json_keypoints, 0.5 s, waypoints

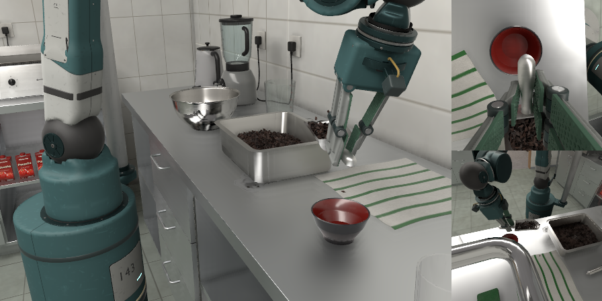R 634 45 187, -27 16 -95, -88 -45 17, 19. Camera 735 -715 460, -38 86 -34, 92 40 -4
{"arm": {"points": [665.6, 25.7, 300.7, 650.7, 53.9, 183.4, 616.4, 36.1, 190.0]}}

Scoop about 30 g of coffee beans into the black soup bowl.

{"arm": {"points": [704.9, -42.1, 267.0, 688.8, -33.0, 148.0, 671.2, -41.8, 151.4]}}
